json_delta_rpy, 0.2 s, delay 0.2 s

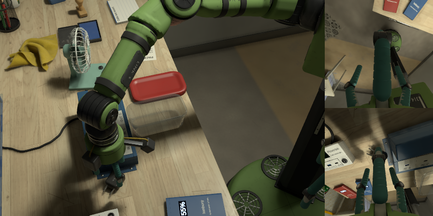R 550 -438 973, 0 0 -100, -50 -87 0, 63. L 477 -1 1160, 0 0 -100, 0 -100 0, 102. Camera 887 -85 1761, -55 -34 -76, -50 87 -2

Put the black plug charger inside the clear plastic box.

{"right": {"position": {"x": -1.7, "y": 1.4, "z": -9.0}, "rotation": {"roll": -1.6, "pitch": -3.8, "yaw": -0.4}}, "left": {"position": {"x": 0.0, "y": -0.1, "z": 0.0}}}
